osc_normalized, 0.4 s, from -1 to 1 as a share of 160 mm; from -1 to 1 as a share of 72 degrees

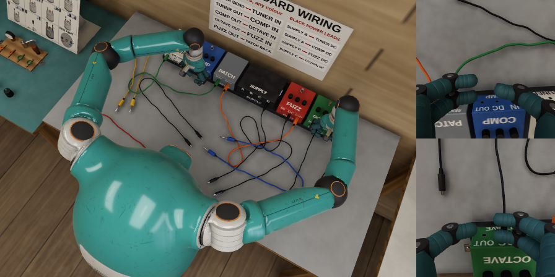R 576 -397 898, 0 -1 -100, -2 100 -1, 19, tips 0 -19 129, 12 17 130, -12 17 130. L 527 148 935, 1 0 -100, 12 99 0, 20, tips 0 19 130, 12 -18 131, -12 -18 131. Base. Camera -135 -241 2087, 37 17 -91, 49 -87 4

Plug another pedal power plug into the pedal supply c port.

[-0.190, -0.424, 0.008, 0.003, 0.001, -0.095, 0.70, 0.000, 0.000, 0.000, 0.000, 0.000, 0.000, 0.000, 0.000, 0.000, 0.001, 0.005, 0.000, 0.000, 0.000, 0.000, 0.69, 0.000, 0.000, 0.000, 0.000, 0.000, 0.000, 0.000, 0.000, 0.000, 0.000, 0.000, 0.000]
